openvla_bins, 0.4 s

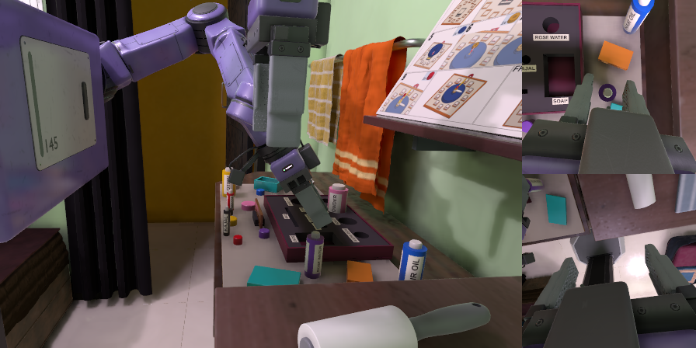R 12 -49 334, -4 97 25, 14 25 -96, 94. L 101 68 570, 53 83 18, -7 25 -97, 42. Base. Camera 333, 4 -97 -25

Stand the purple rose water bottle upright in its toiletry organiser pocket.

128 128 128 128 128 128 255 128 130 128 128 128 128 115 128 128 128
